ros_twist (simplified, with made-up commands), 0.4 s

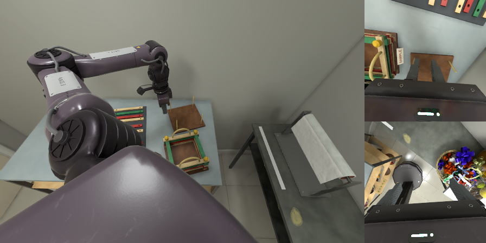R 380 -342 415, 0 0 -100, 0 -100 0, 110. L 352 501 156, 0 -1 -100, 41 91 -1, 26. Base. Head 50 52. Camera 102 59 694, 39 47 -79, 77 -64 0

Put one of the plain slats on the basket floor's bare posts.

right_twist: {linear: {x: 0.000, y: 0.000, z: 0.000}, angular: {x: 0.00, y: 0.00, z: 0.00}}
right_gripper: {position: 0.110}
left_twist: {linear: {x: -0.148, y: 0.189, z: -0.053}, angular: {x: -0.01, y: 0.00, z: -0.17}}
left_gripper: {position: 0.026}
cmd_vel: {linear: {x: 0.000, y: 0.000}, angular: {z: 0.000}}
head: {pan: 0.00, tilt: 0.00}
